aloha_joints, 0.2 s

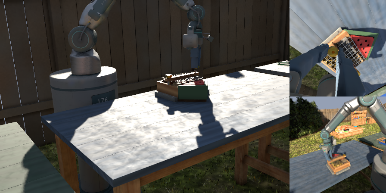R joints -42 33 100 -10 50 -153, 458 344 894, 5 -13 -99, 37 -92 14, 27. Torso joints 126. Base. Camera 1367 -916 1191, -68 68 -28, 71 70 -5
[-0.736, 0.579, 1.745, -0.172, 0.866, -2.674, 0.30, 0.126, 0.000, 0.000, 0.000]

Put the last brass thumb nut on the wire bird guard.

[-0.735, 0.581, 1.745, -0.173, 0.864, -2.672, 0.00, 0.126, 0.000, 0.000, 0.000]
